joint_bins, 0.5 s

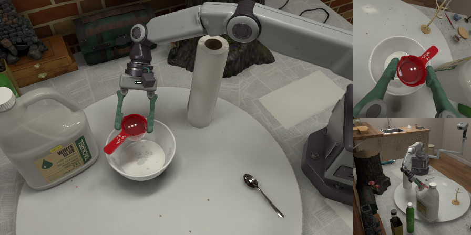R joints -1 76 42 -134 -77 -128, 545 158 136, -13 70 -70, 94 31 14, 60. Camera 296 572 777, 20 -58 -79, -94 -33 1

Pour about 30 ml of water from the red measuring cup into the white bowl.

130 143 101 133 109 140 129
